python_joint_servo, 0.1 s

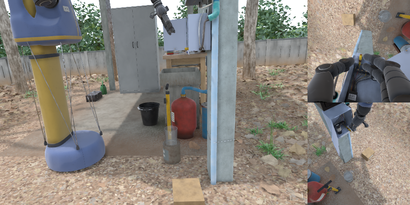R joints 110 35 -124 87 -58 -6 49, 997 -310 1130, 43 -11 -90, -2 99 -13, 22, tips 0 -23 176, 15 22 177, -15 22 177. Torso joints 840. Camera 1035 -1832 1055, -12 96 -27, 99 11 -7
arm.servo_j([1.927, 0.603, -2.160, 1.514, -1.014, -0.112, 0.847])
arm.gripper.move(0.022)
arm.move_thumb(0.000, -0.023, 0.176)
arm.move_index(0.015, 0.022, 0.177)
arm.move_middle(-0.015, 0.022, 0.177)
torso.move(0.840)

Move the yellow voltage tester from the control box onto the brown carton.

arm.servo_j([1.902, 0.588, -2.158, 1.470, -0.978, -0.140, 0.826])
arm.gripper.move(0.030)
arm.move_thumb(0.000, -0.027, 0.177)
arm.move_index(0.015, 0.025, 0.178)
arm.move_middle(-0.015, 0.025, 0.178)
